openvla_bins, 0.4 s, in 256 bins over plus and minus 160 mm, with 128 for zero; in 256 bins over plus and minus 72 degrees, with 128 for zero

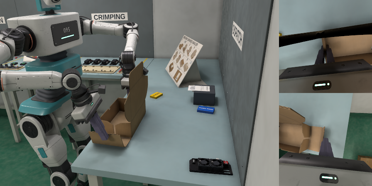R -134 165 899, 35 81 47, -26 56 -78, 0. L -40 69 1225, 5 92 38, -28 38 -88, 9. Base. Camera 564, -5 -92 -38

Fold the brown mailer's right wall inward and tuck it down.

132 128 140 153 130 121 0 128 128 128 128 128 128 1 128 128 128
